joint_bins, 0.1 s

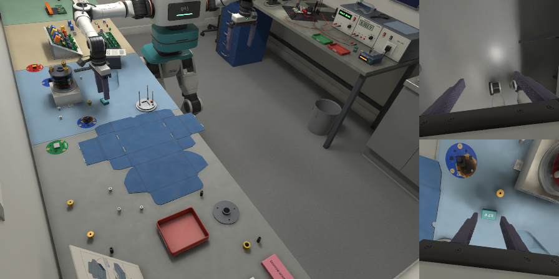R joints 121 81 -124 82 -85 87 -99, 414 -565 55, 0 0 -100, -99 -16 0, 58. L joints 122 29 -102 81 -63 98 -129, 490 155 235, 0 0 -100, 0 -100 0, 128. Torso joints 296. Base. Camera 1681 -834 948, -59 44 -68, 51 85 11

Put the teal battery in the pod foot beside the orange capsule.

128 128 128 128 128 128 128 116 128 128 128 128 128 128 128 255 128 128 128 128
